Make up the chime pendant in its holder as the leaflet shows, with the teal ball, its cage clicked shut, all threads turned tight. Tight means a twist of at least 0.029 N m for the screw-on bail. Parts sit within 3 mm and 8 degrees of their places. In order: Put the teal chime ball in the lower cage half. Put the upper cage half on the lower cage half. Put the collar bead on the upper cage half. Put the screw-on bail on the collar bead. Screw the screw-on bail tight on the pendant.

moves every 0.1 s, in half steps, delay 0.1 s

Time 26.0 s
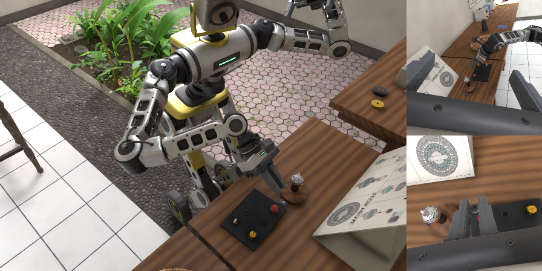C546 R546676373557568454437500422013e446659388 L569601470462519410420542543110e622655519

R539498568500470500500
R528504550500478500500
R517504533502486499500
R509502516502492499500
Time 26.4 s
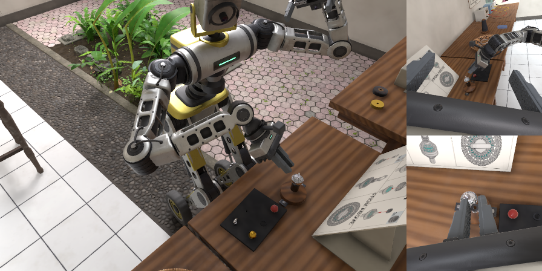C546 R555675387566568467456500410013e452659387 L569601470462519410420542543110e622655519

hold
hold
hold
R512502492
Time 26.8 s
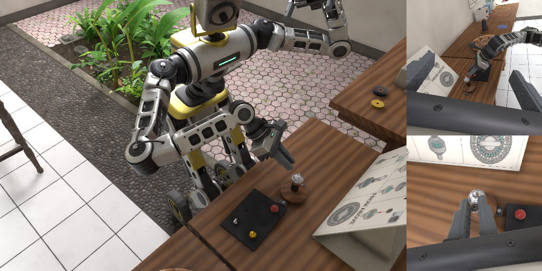C546 R556675390567568470459501409013e453659387 L569601470462519410420542543110e622655519

R524502487
R532504487
R530504488
R522508490
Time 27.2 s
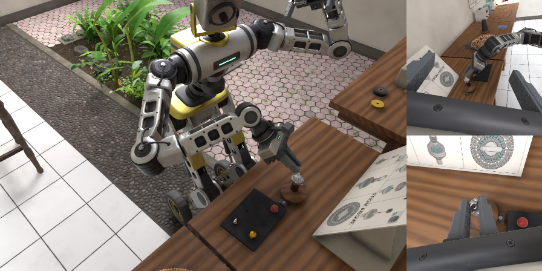C546 R561676387567568470459501409013e456660387 L569601470462519410420542543110e622655519

R512510492
hold
hold
R500500500
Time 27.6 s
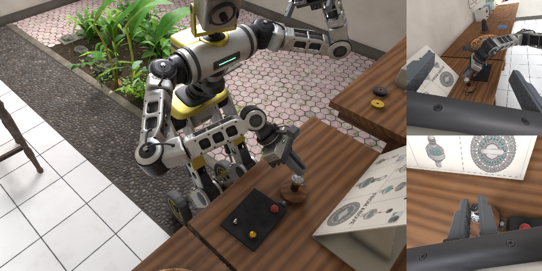C546 R563677386567568470459501409013e459661387 L569601470462519410420542543110e622655519

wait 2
R500502500
R500504500
R500506500
R500508500
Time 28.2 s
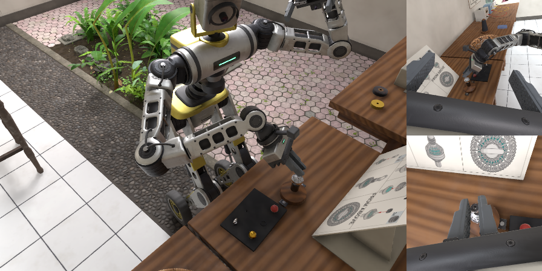C546 R563678386567568470459501409013e459661387 L569601470462519410420542543110e622655519

R500510500
R500512500
R500512500
R498514501
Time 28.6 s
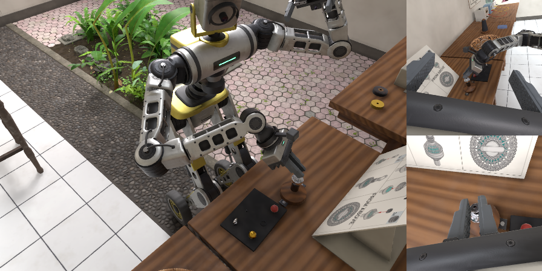C546 R563679386567568470459501409013e459662387 L569601470462519410420542543110e622655519

R498516501
R500500500501500502500
hold
hold
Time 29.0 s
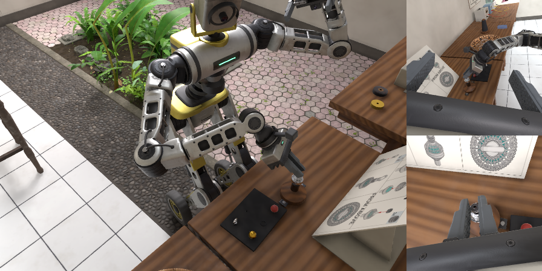C546 R563679386567567470459500409013e458662388 L569601470462519410420542543110e622655519

R500500500
hold
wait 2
R498500501
R498502501
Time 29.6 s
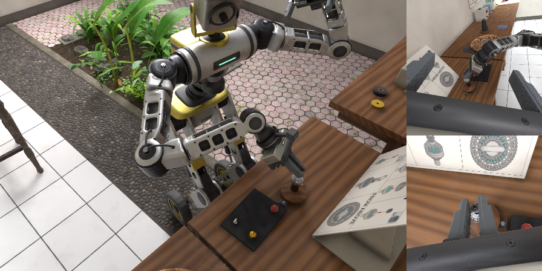C546 R563680386567568470459500409013e459662387 L569601470462519410420542543110e622655519

R498504501
R500508500
R500508500
R500508500
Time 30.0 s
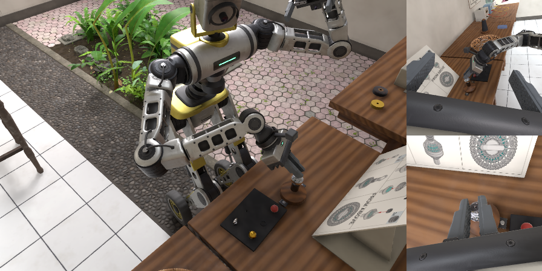C546 R563681386567568470459500409013e458663388 L569601470462519410420542543110e622655519

hold
hold
R500500500500500500510
hold
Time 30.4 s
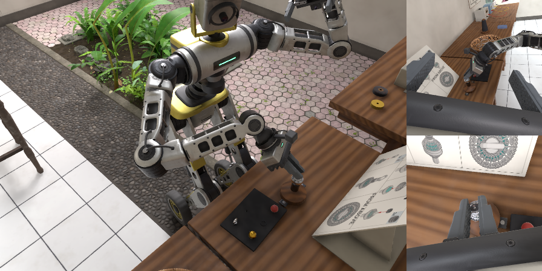C546 R563681386567568470459500409013e458663388 L569601470462519410420542543110e622655519

hold
hold
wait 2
R489484505
R477470506501498502500
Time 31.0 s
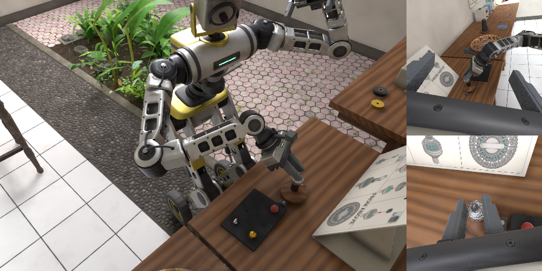C546 R563682386567568470459500409023e458663388 L569601470462519410420542543110e622655519

R460474498499486511500
R451492486496472522500
R443508474494458531500
R439518467493452535500
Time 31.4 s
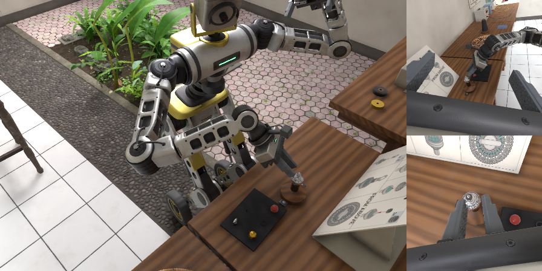C546 R555677386564572476469496405023e452659387 L569601470462519410420542543110e622655519

R436524461491450536500
R434526462492448538500
R434526462492448538500
R433524460492448538500
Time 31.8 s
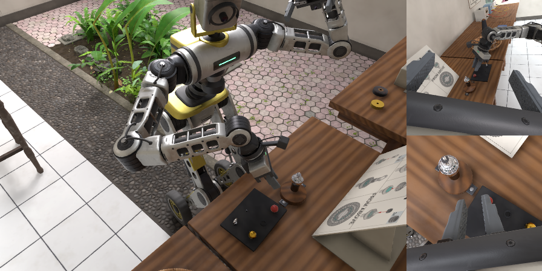C546 R542682378549587492507487401023e446655388 L569601470462519410420542543110e622655519

R433524460492448538500
R435522460492448538500
R435522460492450538500
R438520461493452535500
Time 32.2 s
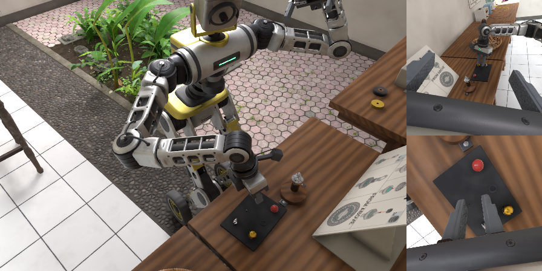C546 R528687370525597501546489412023e446652387 L569601470462519410420542543110e622655519

R447516467493460529500
R462512473494470522500
R474508482495480514500
R485506490498488509500
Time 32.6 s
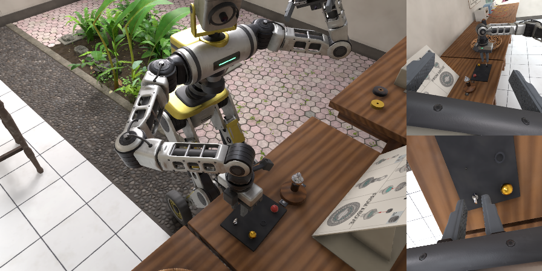C546 R516690363504600501571498430023e448650387 L569601470462519410420542543110e622655519

hold
R499500498
hold
R500500500
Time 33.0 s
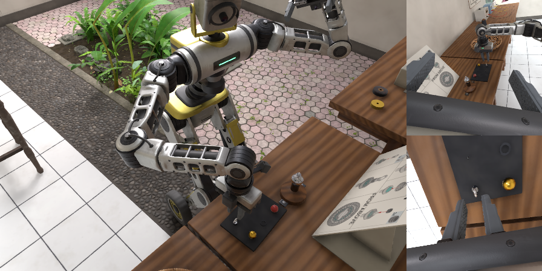C546 R514691361500600500575500434023e449650387 L569601470462519410420542543110e622655519

R500502500500500500496
R500516500
R500530500
R502538499
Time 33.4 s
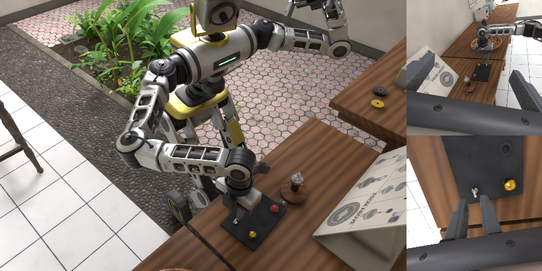C546 R514693361499600500575501434019e449651387 L569601470462519410420542543110e622655519

R502538499
R500534500
R500526500
R500514500
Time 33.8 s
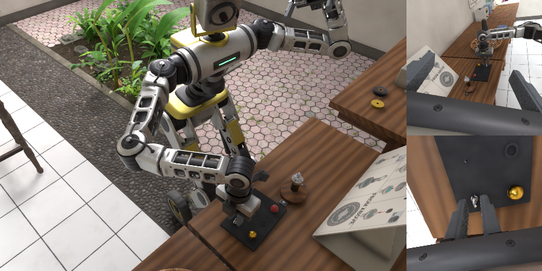C546 R515701361500600500575501434019e448654387 L569601470462519410420542543110e622655519

hold
hold
R500500500500500500481
hold
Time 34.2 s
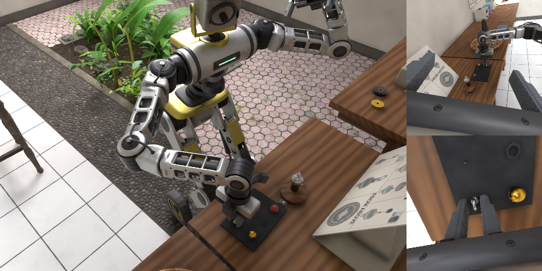C546 R515702361500600500575500434014e448654387 L569601470462519410420542543110e622655519

hold
hold
hold
hold
R500478500
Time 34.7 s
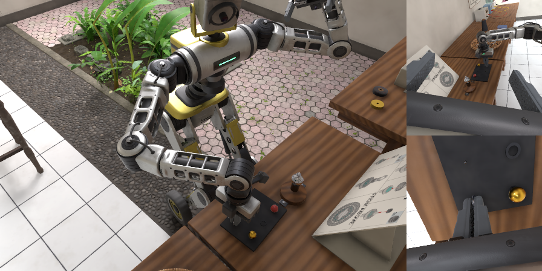C546 R515702361500600500575500434003e448654387 L569601470462519410420542543110e622655519

R500456500500494500500
R505432503500480500500
R512420507500466500500
R536420519500454500500e533460493
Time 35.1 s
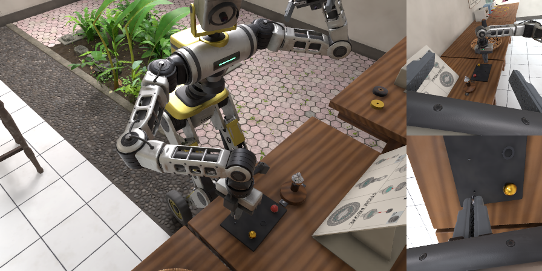C546 R515691362500600500581500441003e449651387 L569601470462519410420542543110e622655519

R561430533500444500500e555450496
R578440543501442502500e566446499
R583448548500444500500e575448502
R588460549500446500500e575452509
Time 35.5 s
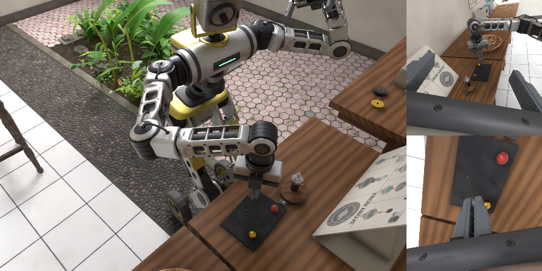C546 R529677369499600500597501478003e459641386 L569600470462519410420542543110e622655519

R590472550500446500500e576462515
R590480548499442498500e579474518
R585490547499438498500e576486521
R578498543502442499500
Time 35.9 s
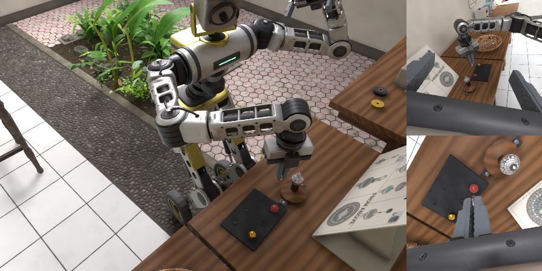C546 R547671379499600500598501520003e476633388 L569601470462519410420542543110e622655520

R568502537500450500500
R549506528500464500500
R532504518499476498500
R515502508
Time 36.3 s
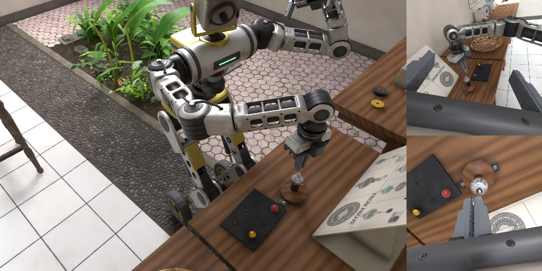C546 R560672386499600500587501550003e490632393 L569601470462519410420542543110e622655520

R505500503
R500500500500500500500
hold
R500502500
R500508500
R501514498
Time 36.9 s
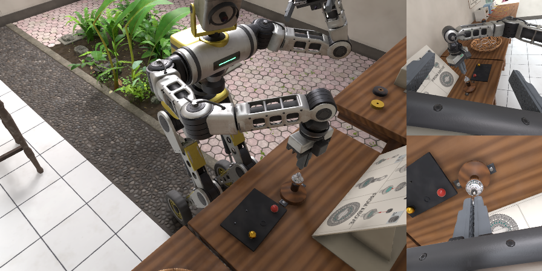C546 R562672387500600500585500553003e491632394 L569601470462519410420542543110e622655520

R499518498
R500518500
R500512500
R500508500
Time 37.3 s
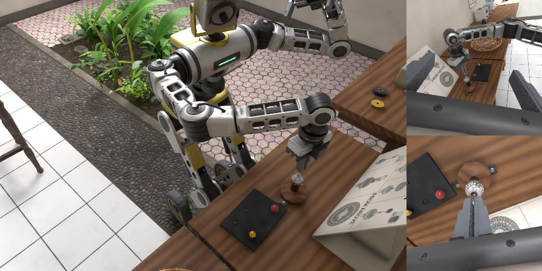C546 R562675387500600500585500553003e491634393 L569601470462519410420542543110e622655520

R500504500
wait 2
R500500500
R500502500
R500504500
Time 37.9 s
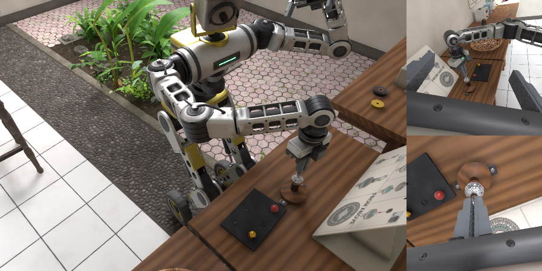C546 R562676387500600500585500553003e491635393 L569601470462519410420542543110e622655520

R500506500
R500508500
R500508500
hold
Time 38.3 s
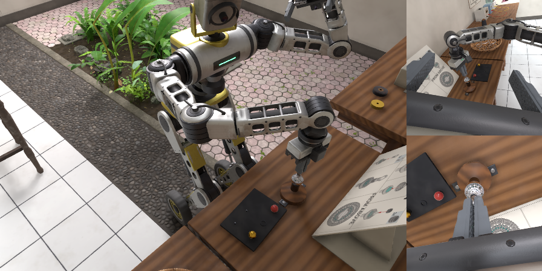C546 R562677387500600500585500553003e491635393 L569601470462519410420542543110e622655520

hold
R500504500500544500500
R500504500500588500500
R500504500500606500500
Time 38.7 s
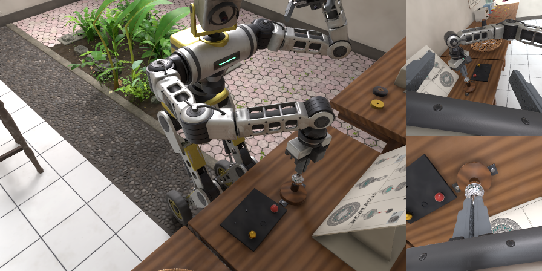C546 R562678387500600500590500543003e491635393 L569601470462519410420542543110e622655520

R500504500500608500500
R500504500500610500500
R502504499500610500500
R501504498500610500500
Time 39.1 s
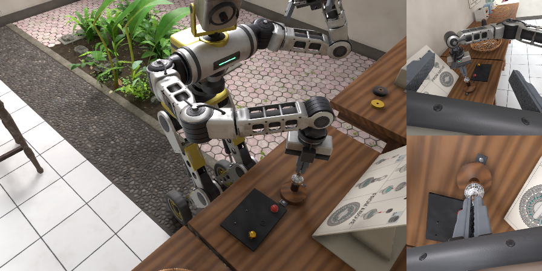C546 R562678387500600500594500466003e491635393 L569601470462519410420542543110e622655520

R500504500500608500500
R500504500500608500500
R500504500500610500500
R500504500500610500500
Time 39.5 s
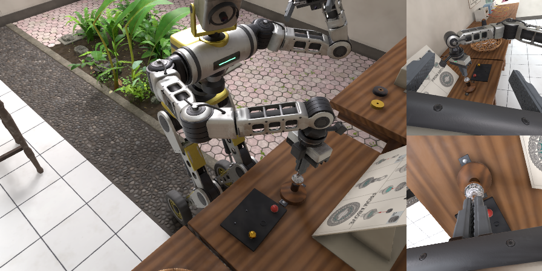C546 R562678387500600500543500410003e491634393 L569601470462519410420542543110e622655520

R500504500498610501500
R500504500498610501500
R500504500500608500500
R499504498500608500500
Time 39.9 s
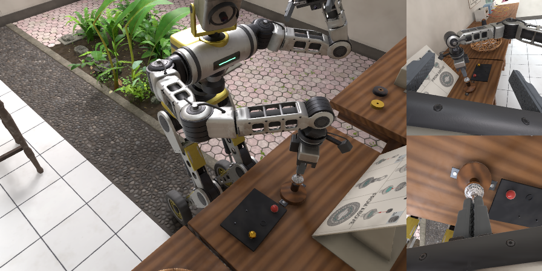C546 R562678387500600500465500406003e491634393 L569601470462519410420542543110e622655520

R499504498500610500500
R500504500500610500500
R500504500500610500500e498490501
R499504498500610500500
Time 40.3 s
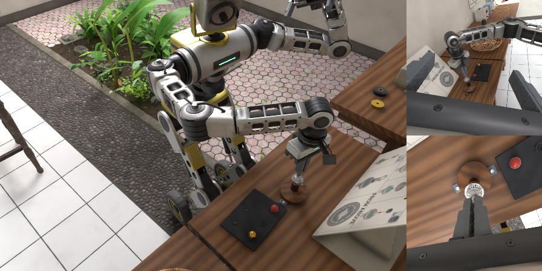C546 R562678387500600500409500459003e491633393 L569601470462519410420542543110e622655520

R499504498500610500500
R499504498500608500500
R500504500501608502500
R500504500501610502500
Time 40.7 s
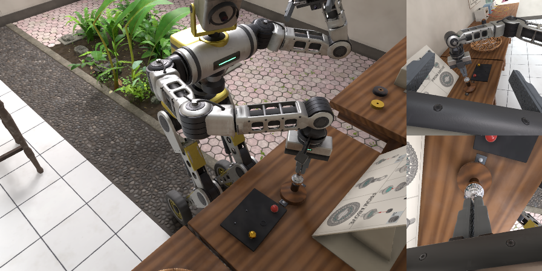C546 R562678387500600500407500536003e490632393 L569601470462519410420542543110e622655520

R500504500498602501500
R500504500500566500500
hold
hold
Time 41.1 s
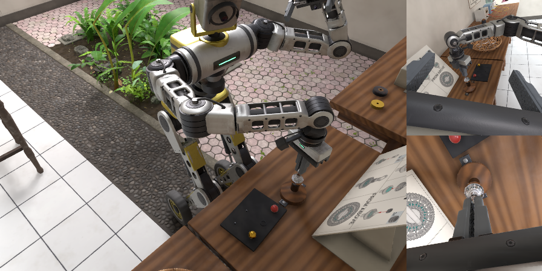C546 R562678387500600500449500586003e490631394 L569601470462519410420542543110e622655520

hold
R500500500
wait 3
R500502500500458500523
R500502500500414500500
